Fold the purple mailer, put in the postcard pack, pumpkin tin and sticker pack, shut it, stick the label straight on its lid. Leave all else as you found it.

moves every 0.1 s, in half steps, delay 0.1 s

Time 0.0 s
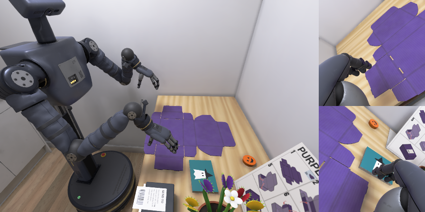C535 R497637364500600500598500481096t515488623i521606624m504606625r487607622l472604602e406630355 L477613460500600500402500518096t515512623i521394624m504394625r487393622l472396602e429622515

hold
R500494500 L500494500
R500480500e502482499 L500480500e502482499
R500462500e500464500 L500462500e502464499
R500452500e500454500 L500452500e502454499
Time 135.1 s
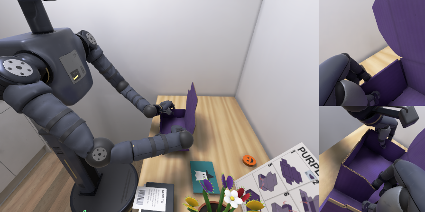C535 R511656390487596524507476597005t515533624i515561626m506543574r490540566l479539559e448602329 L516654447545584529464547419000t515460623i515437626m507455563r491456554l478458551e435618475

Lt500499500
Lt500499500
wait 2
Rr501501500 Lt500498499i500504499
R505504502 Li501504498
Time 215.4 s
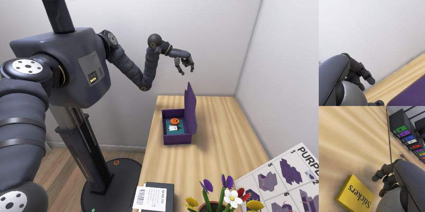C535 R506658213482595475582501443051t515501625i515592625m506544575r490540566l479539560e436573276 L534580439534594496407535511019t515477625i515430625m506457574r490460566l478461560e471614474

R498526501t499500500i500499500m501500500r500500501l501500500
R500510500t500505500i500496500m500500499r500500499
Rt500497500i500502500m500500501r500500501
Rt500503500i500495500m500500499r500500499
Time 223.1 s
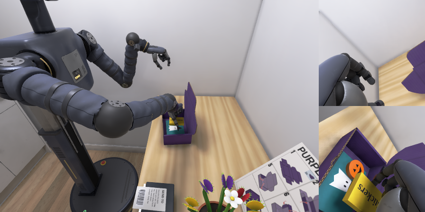C535 R518640410531595497507501600033t515513624i515577625m506545563r490543556l478542551e468563323 L504580464534594502406535496019t515477625i515430625m506457574r490460566l478461560e437614487

R499500498
hold
hold
R498498501 L498500501
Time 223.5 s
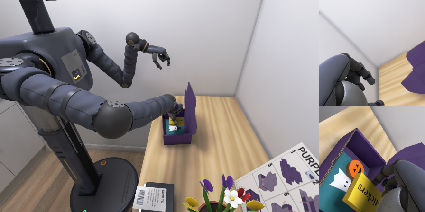C535 R518640410531595498507500600033t515513624i515577625m506545563r490543556l478542551e468563323 L504580464534594502406535496019t515477625i515430625m506457574r490460566l478461560e437614487

hold
R497498499t500514498
hold
hold
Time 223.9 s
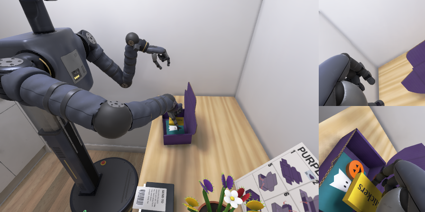C535 R518639410531595498507500600033t515513624i515577625m506545563r490543556l478542551e468563323 L504580464535594502406535496019t515477625i515430625m506457574r490460566l478461560e437614487

R500526500
R500554500
R498574501
R500574500
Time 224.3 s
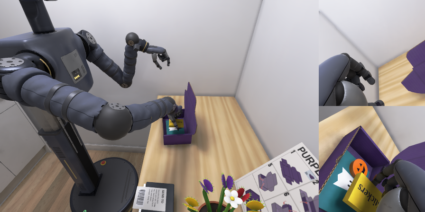C535 R517645410531595498507500600033t515513624i515577625m506545563r490543556l478542551e467566324 L504580464535594502406535496019t515477625i515430625m506457574r490460566l478461560e437614487

R500562500e495534518
R500542500t500510499i501490499e498520514
R500518500t500503500i500497500
Rt500499500i500501500
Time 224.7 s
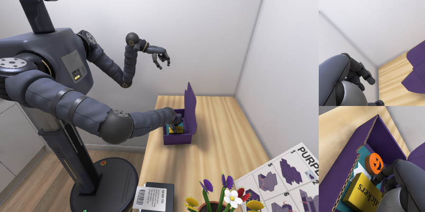C535 R518658410531595498507500600033t515513624i515577625m506545563r490543556l478542551e466573328 L504580464534594502406535496019t515477625i515430625m506457574r490460566l478461560e437614487

R500500500t500498500i500502500
Rt500497500i500503500
Rt500496500i500504500
Rt500495500i500506500m500499505r500498503l501498503
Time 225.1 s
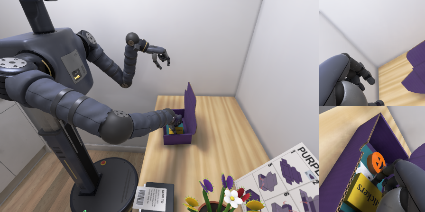C535 R518659410531595498507500600037t515510624i515580625m506545563r490543556l478542551e466574328 L504580464535594502406535496019t515477625i515430625m506457574r490460566l478461560e437614487

Rt500498500m500500506r500499503l500499503
Rm500500506r500498506l500499504
Rm500500506r500499504l500499502
Rm500499505l501498504
